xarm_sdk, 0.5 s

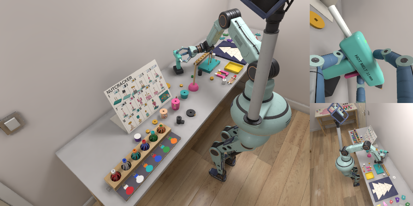R 588 -78 145, 58 80 -18, 76 -44 48, 59, tips 0 -38 146, 30 17 145, -35 18 147. Base. Camera -180 1039 970, 49 -52 -70, -76 -64 -6
arm.set_servo_cartesian([588.4, -78.4, 145.1, 110.3, -59.2, 126.4])
arm.set_gripper_position(351)
arm.move_thumb(0.0, -37.8, 146.2)
arm.move_index(29.9, 17.1, 145.5)
arm.move_middle(-35.4, 18.4, 146.5)
base.move(0.0, 0.0, 0.0)

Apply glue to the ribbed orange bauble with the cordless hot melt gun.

arm.set_servo_cartesian([588.6, -79.0, 135.6, 109.4, -59.1, 126.6])
arm.set_gripper_position(268)
arm.move_thumb(0.0, -36.9, 146.2)
arm.move_index(30.2, 17.0, 145.7)
arm.move_middle(-32.5, 18.0, 145.9)
base.move(-0.1, 0.2, 0.0)
